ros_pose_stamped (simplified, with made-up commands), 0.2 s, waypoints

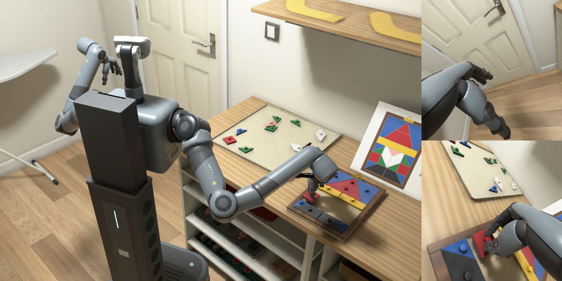R 203 -632 58, 0 0 -100, 97 25 0, 1, tips 17 32 124, 24 57 125, 6 44 70, -13 41 62. L 450 426 228, 0 0 -100, -100 0 0, 96, tips 17 13 122, 29 -106 123, 6 -107 125, -18 -107 121. Base. Camera -999 -796 1105, 74 36 -57, 42 -91 -3
right_pose: {position: {x: 0.2035, y: -0.6320, z: 0.0577}, orientation: {x: -0.613, y: -0.790, z: -0.002, w: 0.001}}
right_gripper: {position: 0.0013}
right_thumb: {thumb_x: 0.0168, thumb_y: 0.0325, thumb_z: 0.1240}
right_index: {index_x: 0.0244, index_y: 0.0570, index_z: 0.1251}
right_middle: {middle_x: 0.0056, middle_y: 0.0435, middle_z: 0.0699}
right_ring: {ring_x: -0.0133, ring_y: 0.0413, ring_z: 0.0620}
left_pose: {position: {x: 0.4504, y: 0.4259, z: 0.2281}, orientation: {x: 0.707, y: -0.707, z: 0.000, w: 0.000}}
left_gripper: {position: 0.0960}
left_thumb: {thumb_x: 0.0169, thumb_y: 0.0126, thumb_z: 0.1220}
left_index: {index_x: 0.0291, index_y: -0.1060, index_z: 0.1235}
left_middle: {middle_x: 0.0056, middle_y: -0.1069, middle_z: 0.1246}
left_ring: {ring_x: -0.0180, ring_y: -0.1070, ring_z: 0.1210}
base: {forward: 0.0000, left: 0.0000, turn_left: 0.000}

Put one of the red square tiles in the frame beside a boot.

right_pose: {position: {x: 0.2008, y: -0.6310, z: 0.0557}, orientation: {x: -0.605, y: -0.796, z: -0.002, w: 0.001}}
right_gripper: {position: 0.0000}
right_thumb: {thumb_x: 0.0181, thumb_y: 0.0368, thumb_z: 0.1232}
right_index: {index_x: 0.0239, index_y: 0.0531, index_z: 0.1236}
right_middle: {middle_x: 0.0056, middle_y: 0.0435, middle_z: 0.0705}
right_ring: {ring_x: -0.0132, ring_y: 0.0403, ring_z: 0.0628}
left_pose: {position: {x: 0.4508, y: 0.4263, z: 0.2282}, orientation: {x: 0.707, y: -0.707, z: 0.000, w: 0.000}}
base: {forward: 0.0000, left: -0.0001, turn_left: 0.001}
